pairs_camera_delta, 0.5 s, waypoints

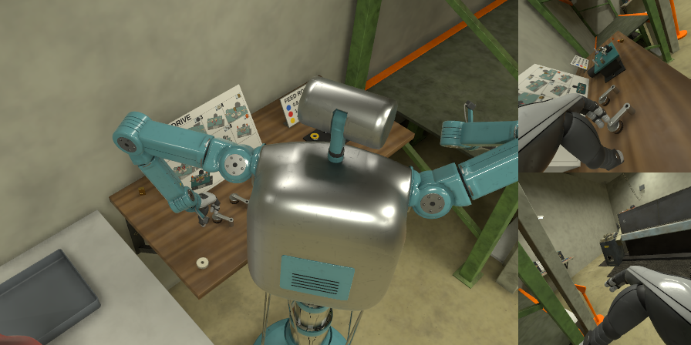R 716 -103 1514, 47 -17 87, 82 44 -36, 96, tips 15 -12 123, 21 106 124, 4 106 125. L -174 153 1753, 0 68 73, -48 65 -60, 52, tips 15 -13 125, 24 -80 126, 7 -80 126. Base. Camera 1461, 0 -68 -73

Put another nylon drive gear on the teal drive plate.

R: position x=+0 y=+0 z=+0 | L: position x=-20 y=+116 z=-90 rotation rx=-0.1 ry=-0.1 rz=+0.0 grip=+1 thumb thumb_x=+0 thumb_y=+0 thumb_z=+0 index index_x=+0 index_y=+0 index_z=+0 middle middle_x=+0 middle_y=+0 middle_z=+0 | base forward=+0 left=+0 turn_left=+0.0
